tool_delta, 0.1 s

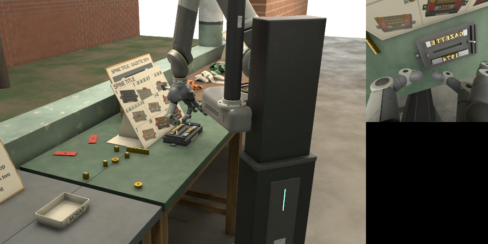R -9 560 1496, 1 100 8, 69 -6 72, 17, tips 0 -22 158, 30 123 159, 0 19 160, -30 124 157. Base. Camera 1462, 0 35 94, 100 0 0

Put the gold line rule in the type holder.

R498486486503503451499t500501500i500502498m500500500r500500499 B500500500
